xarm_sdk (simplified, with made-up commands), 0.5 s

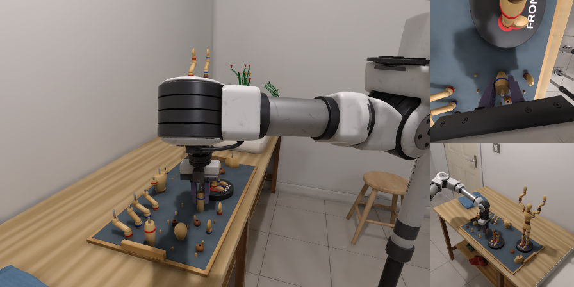R 660 -124 55, -1 -1 -100, -97 -25 1, 26. Base. Camera 395 523 486, 30 -89 -34, -94 -33 1
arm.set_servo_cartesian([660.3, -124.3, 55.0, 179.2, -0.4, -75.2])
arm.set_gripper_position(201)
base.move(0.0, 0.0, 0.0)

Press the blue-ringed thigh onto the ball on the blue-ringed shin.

arm.set_servo_cartesian([657.7, -137.5, 113.7, 179.2, -0.4, -75.2])
arm.set_gripper_position(10)
